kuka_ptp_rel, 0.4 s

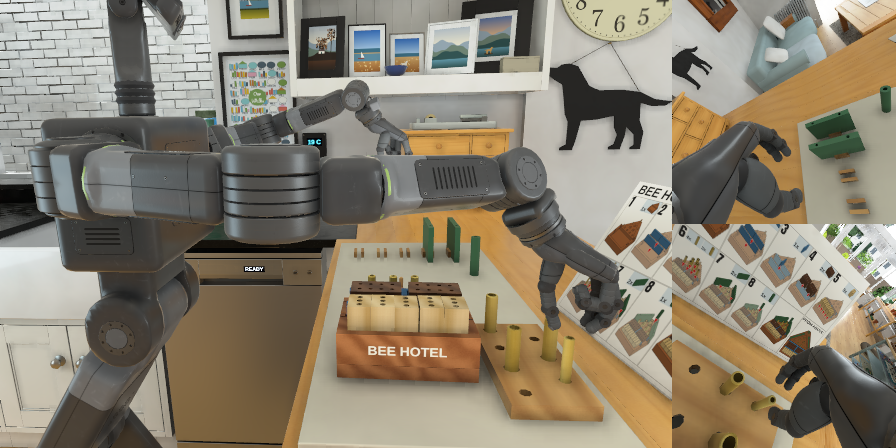R joints 91 29 -93 61 -110 57 -142, 681 -205 126, 0 0 -100, 100 1 0, 30, tips 15 24 125, 24 69 126, 6 69 126, -10 40 66, -21 39 60. L joints 113 80 -94 96 75 -78 36, 470 498 265, 0 0 -100, -94 -34 0, 44, tips 15 -17 125, 24 -76 126, 6 -76 125, -10 -40 67, -21 -39 60. Torso joints 374. Base. Camera 408 -805 404, -8 97 -23, 100 7 -2

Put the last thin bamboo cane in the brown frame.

R: PTP_REL {A1 -1.05, A2 -0.14, A3 -0.31, A4 -0.18, A5 -0.67, A6 -1.06, A7 0.51}
R: GRIP(29.8)
L: PTP_REL {A1 -0.03, A2 -0.08, A3 -0.02, A4 -0.08, A5 0.00, A6 0.02, A7 0.01}
L: GRIP(43.9)
